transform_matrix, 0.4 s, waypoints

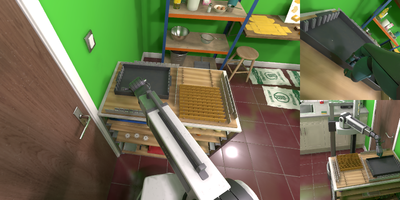R 599 350 937, 0 -1 -100, 100 6 0, 14, tips 15 34 122, 24 63 123, 7 63 124, -9 32 78, -18 32 70. Base. Head 10 53. Camera 28 186 1669, 59 11 -80, 18 -98 0
matrix: -0.061 0.998 -0.001 0.599 0.998 0.061 -0.007 0.350 -0.007 -0.002 -1.000 0.937; gripper: 0.014; thumb: 0.015 0.034 0.122; index: 0.024 0.063 0.123; middle: 0.007 0.063 0.124; ring: -0.009 0.032 0.078; little: -0.018 0.032 0.070
base: 0.000 0.000 0.000
head: 0.182 0.933

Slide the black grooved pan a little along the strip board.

matrix: -0.061 0.998 -0.003 0.587 0.998 0.061 -0.007 0.349 -0.007 -0.003 -1.000 0.937; gripper: 0.000; index: 0.022 0.052 0.120; middle: 0.006 0.052 0.119; ring: -0.009 0.031 0.078; little: -0.018 0.033 0.072
